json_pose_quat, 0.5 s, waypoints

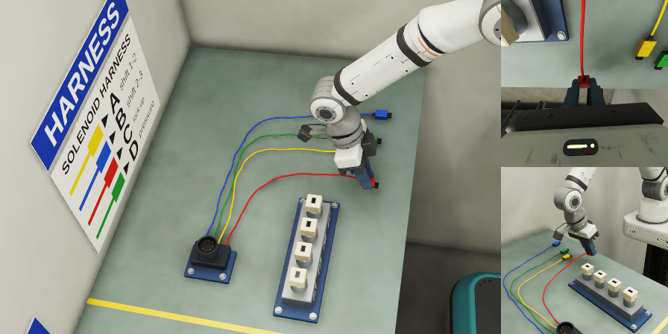R 519 -18 70, -33 12 -94, -7 -99 -10, 19. Camera 504 786 1210, 18 -57 -80, -98 -16 -12
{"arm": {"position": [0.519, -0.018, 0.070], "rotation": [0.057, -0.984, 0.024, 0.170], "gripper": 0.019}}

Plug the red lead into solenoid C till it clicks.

{"arm": {"position": [0.568, 0.048, 0.130], "rotation": [0.094, -0.987, 0.013, -0.127], "gripper": 0.000}}
